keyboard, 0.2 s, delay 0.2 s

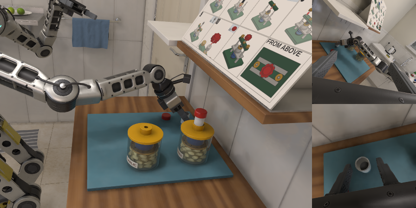R 149 452 816, 61 78 14, 23 0 -97, 52. L -282 165 1097, 69 11 -71, -62 -43 -66, 110. Base. Camera 516, 5 45 89, 99 -10 0

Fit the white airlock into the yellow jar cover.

R> f1 w1
